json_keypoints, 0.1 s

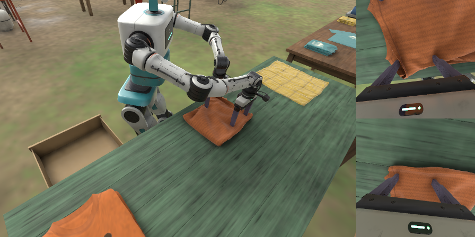R 578 -167 824, 3 3 -100, -63 -78 -4, 115. L 432 -48 826, 3 2 -100, -63 -78 -3, 116. Base. Camera 328 -949 1544, -8 70 -71, 99 16 4
{"right": {"points": [574.8, -170.7, 943.5, 620.4, -114.8, 826.0, 535.5, -220.1, 821.0]}, "left": {"points": [428.7, -51.0, 946.0, 389.2, -101.3, 823.8, 474.4, 4.3, 828.3]}, "base": [0.0, 0.0, 0.000]}

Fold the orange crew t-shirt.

{"right": {"points": [578.2, -166.5, 941.9, 625.2, -108.9, 824.6, 537.5, -217.7, 819.3]}, "left": {"points": [432.8, -46.9, 944.6, 391.9, -98.6, 822.2, 479.9, 10.4, 827.1]}}
